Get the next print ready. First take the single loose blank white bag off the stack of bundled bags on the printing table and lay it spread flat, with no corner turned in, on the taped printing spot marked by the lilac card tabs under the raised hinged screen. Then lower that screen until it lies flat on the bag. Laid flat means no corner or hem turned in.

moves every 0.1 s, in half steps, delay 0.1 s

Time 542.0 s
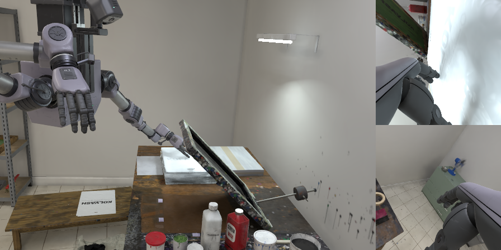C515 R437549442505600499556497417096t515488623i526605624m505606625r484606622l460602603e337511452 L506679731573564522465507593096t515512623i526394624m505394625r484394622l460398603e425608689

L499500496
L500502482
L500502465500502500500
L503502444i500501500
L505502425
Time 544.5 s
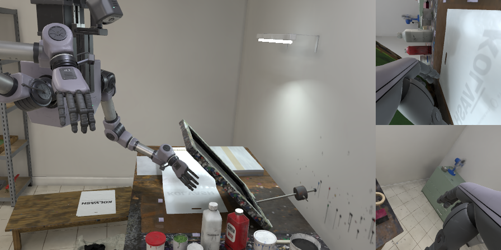C515 R437549442504600499556497417096t515488623i526605624m505606625r484606622l460602603e337511452 L516685622576564505488507599096t515512623i526395624m505394625r484394622l460398603e405630665

L501550477
L500538492
L500520500
hold
hold
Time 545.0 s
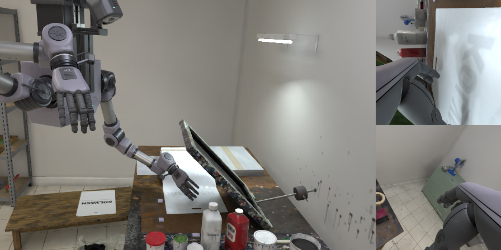C515 R437549442504600499556497417096t515488623i526605624m505606625r484606622l460602603e337511452 L516691620576565504489507599096t515512623i526395624m505394625r484394622l460398603e406633657

hold
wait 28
L500504500
L500508500
L500508500
L500508500
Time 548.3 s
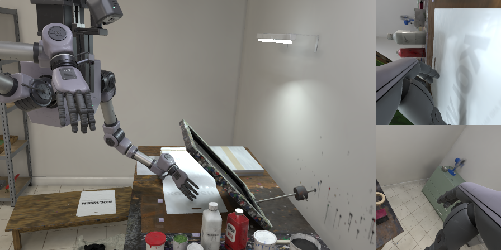C515 R437549442504600499556497417096t515488623i526605624m505606625r484606622l460602603e337511452 L516693621576565504489507599096t515512623i526395624m505394625r484394622l460398603e406633657

L500508500
L500500500
hold
hold
hold
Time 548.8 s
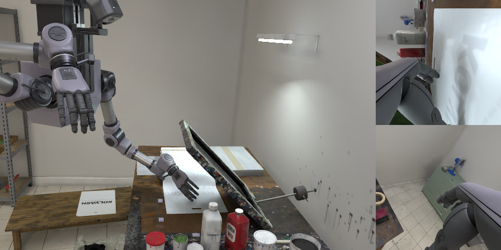C515 R437549442505600499556497417096t515488623i526605624m505606625r484606622l460602603e337511452 L516693620576565504489507599096t515512623i526394624m505394625r484394622l460398603e406633657

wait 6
L500502492
L501502479
L501504463500502500500i500501500
L502504448i500502500
L503504434502502500500i500502500
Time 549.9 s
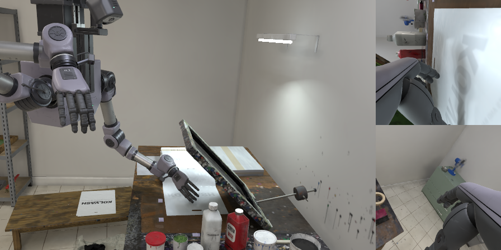C515 R437549442505600499556497417096t515488623i526605624m505606625r484606622l460602603e337511452 L516693614576564503489507599096t515512623i526396624m505394625r484394622l460398603e407634652

L504504423502502500500i500502501
L504504419502504500500i500503501
L504504419i500505501
L504504423
L503504425500502502500i500504501
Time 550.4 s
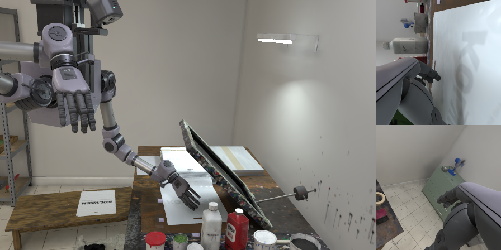C515 R437549442504600499556497417096t515488623i526605624m505606625r484606622l460602603e337511452 L518692594577564502491507599096t515512623i525403626m505394625r484394622l460398603e409637639

L502504438500504502500i500503501
L501504451i500502501
L500506465i500501501
L498506476
L497506488i500498500
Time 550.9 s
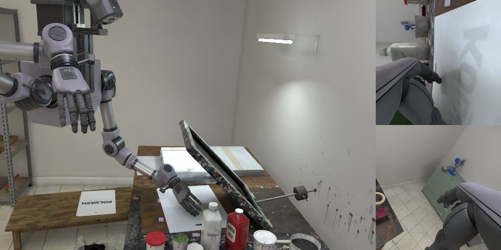C515 R437549442505600499556497417096t515488623i526605624m505606625r484606622l460602603e337511452 L519692583577564501493508599096t515512623i525408628m505394625r484394622l460398603e411637632

Li501494498
Li501492498
hold
Li500497499
Li500497499
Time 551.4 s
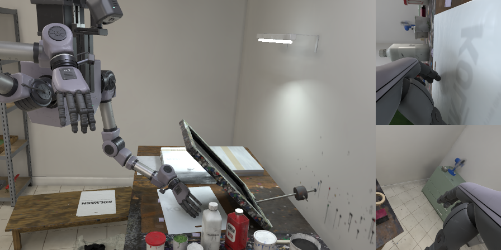C515 R437549442505600499556497417096t515488623i526605624m505606625r484606622l460602603e337511452 L519693582577564501493508599096t515512623i525401626m505394625r484394622l460398603e411637631

hold
Li500498500
Li500501500
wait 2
Li500504501
Li499505502
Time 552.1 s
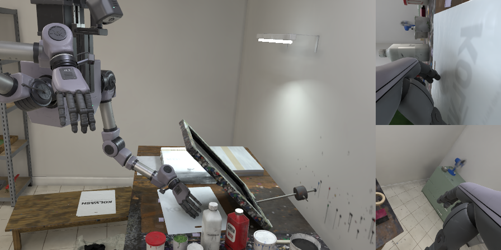C515 R437549442505600499556497417096t515488623i526605624m505606625r484606622l460602603e337511452 L518693582577564501493508599096t515512623i525400625m505394625r484394622l460398603e411637631

Li499506502
Li500505501
hold
L499504502i500502500
Li500504501
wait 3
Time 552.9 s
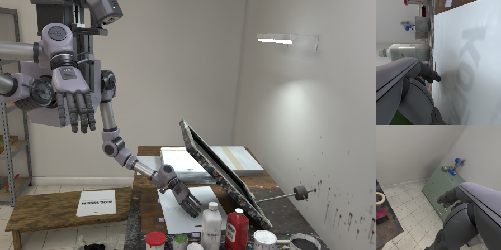C515 R437549442505600499556497417096t515488623i526605624m505606625r484606622l460602603e337511452 L518692582577564501493508599096t515512623i525405627m505394625r484394622l460398603e411637631

Li500502500
Li500501500
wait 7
Li500501500
hold
L499506502500500500500
L499506502498500499500
L498506500496502499500i500501501
L500506500498504500500
L501506498500506502500i500499500
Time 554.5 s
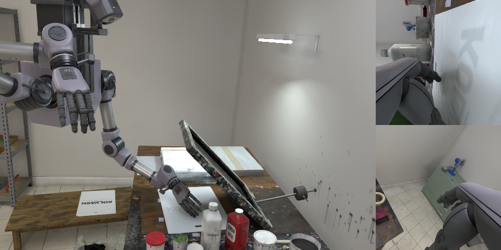C515 R437549442505600499556497417096t515488623i526605624m505606625r484606622l460602603e337511452 L519693582577564498494510599096t513512622i525405627m505394625r484394622l460398603e411637631

L501506496502510501500t503500501i500497499
L501504494502512500500i500496498
L501504494500512500500i501495498
L501504494500508500500t503499500
L501504498500506500500
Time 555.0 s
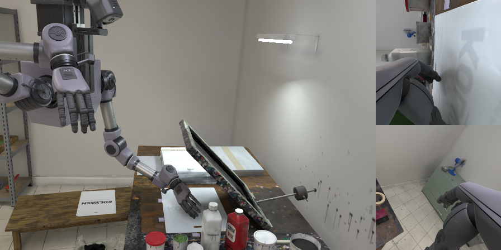C515 R437549442505600499556497417096t515488623i526605624m505606625r484606622l460602603e337511452 L519693580577564492502510600096t513514622i525401626m505394625r484394622l460398603e414637631

L501504498t504497501i500497500
Li500497500
Lt504497501i500497499
Lt505497501i500499500
L498504500499502502500t505496501
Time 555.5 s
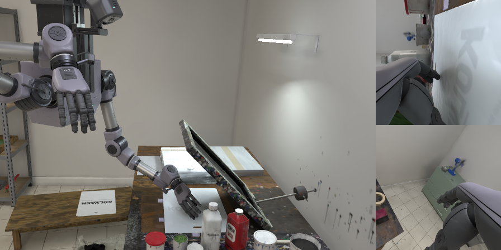C515 R437549442505600499556497417096t515488623i526605624m505606625r484606622l460602603e337511452 L520693580577564491504509600096t514512622i526397625m505394625r484394622l460398603e415637631

Li500502500
Lt506497501
Li500500499
Li500498500
hold
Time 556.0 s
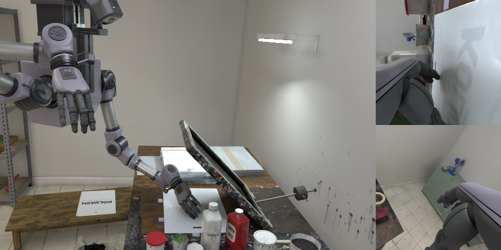C515 R437549442505600499556497417096t515488623i526605624m505606625r484606622l460602603e337511452 L520693580576564491504509600096t514511623i526397625m505394625r484394622l460398603e415636632

Lt506498500i500498500
Lt507498500i500498499
hold
Lt507498501
hold
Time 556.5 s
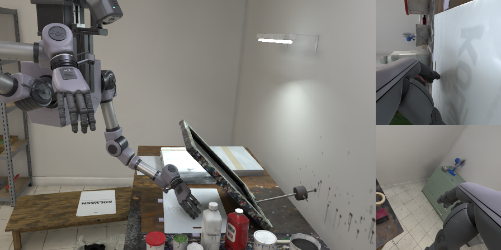C515 R437549442505600499556497417096t515488623i526605624m505606625r484606622l460602603e337511452 L520693580576564491505509600096t515511623i526398626m505394625r484394622l460398603e415636632

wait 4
Lt507498500
hold
hold
Lt507498501
hold
Lt507498501
hold
hold
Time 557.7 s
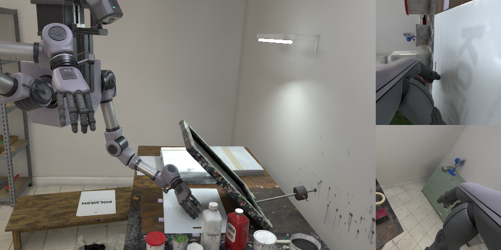C515 R437549442505600499556497417096t515488623i526605624m505606625r484606622l460602603e337511452 L520692580576564491505508600096t516510623i526398626m505394625r484394622l460398603e415636632

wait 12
Lt508498501
hold
hold
hold
Lt507498500
hold
hold
hold
hold
L496498499
L496486499
